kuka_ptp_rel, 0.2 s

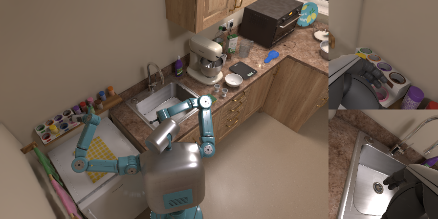R joints 137 14 -82 117 -90 98 -78, 410 3 1074, 0 0 -100, 100 0 0, 96, tips 15 -12 123, 21 106 124, 4 106 125. L joints -3 100 49 112 49 -94 133, 521 549 1188, 83 11 -54, 13 -99 -1, 55, tips 15 -12 125, 22 -82 125, 4 -82 125. Torso joints 192. Base. Camera -638 98 2399, 65 -8 -75, -19 -98 -6

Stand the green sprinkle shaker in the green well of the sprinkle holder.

R: PTP_REL {A1 0.13, A2 -0.01, A3 0.10, A4 -0.11, A5 0.11, A6 0.08, A7 -0.09}
L: PTP_REL {A1 -4.29, A2 3.82, A3 2.10, A4 0.64, A5 2.18, A6 2.30, A7 3.36}
L: GRIP(55.9)
SET_torso({t1 -1.0})
